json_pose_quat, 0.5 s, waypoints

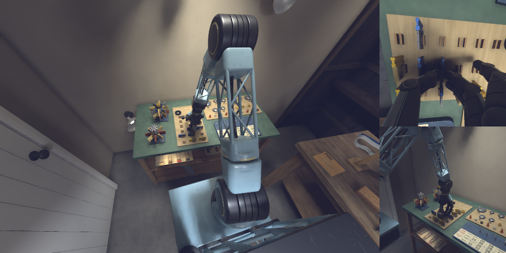R 647 -9 54, 11 11 -99, 99 -10 10, 0, tips 0 -13 176, 30 79 178, 0 10 177, -30 19 178. Camera 13 183 904, 60 -16 -79, -26 -96 0
{"arm": {"position": [0.647, -0.009, 0.054], "rotation": [0.006, -0.738, -0.670, -0.078], "gripper": 0.000, "thumb": [0.000, -0.013, 0.176], "index": [0.030, 0.079, 0.178], "middle": [0.000, 0.010, 0.177], "ring": [-0.030, 0.019, 0.178]}}

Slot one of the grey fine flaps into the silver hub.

{"arm": {"position": [0.642, 0.021, 0.130], "rotation": [-0.003, -0.806, -0.586, -0.080], "thumb": [0.000, -0.006, 0.174], "index": [0.030, 0.078, 0.178], "middle": [0.000, -0.002, 0.172]}}
